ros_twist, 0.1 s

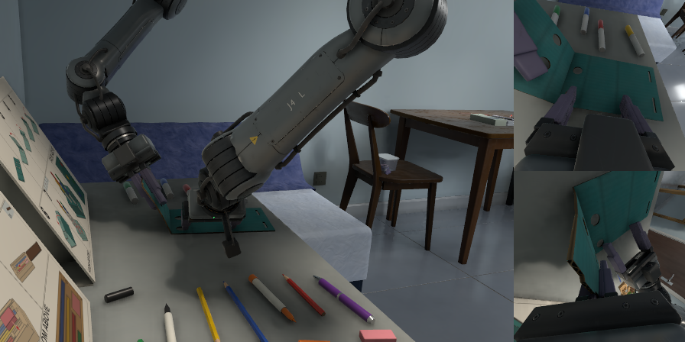R 228 -146 58, -32 62 -72, -80 24 56, 7. L 136 -102 21, -21 -76 -62, -96 27 0, 82. Base. Camera 483 683 362, -48 -84 -26, -88 48 6

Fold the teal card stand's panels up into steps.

right_twist: {linear: {x: -0.048, y: 0.014, z: -0.023}, angular: {x: 0.06, y: 0.13, z: -0.01}}
right_gripper: {position: 0.000}
left_twist: {linear: {x: 0.000, y: 0.000, z: 0.000}, angular: {x: 0.00, y: 0.00, z: 0.00}}
left_gripper: {position: 0.082}
cmd_vel: {linear: {x: 0.000, y: 0.000}, angular: {z: 0.00}}
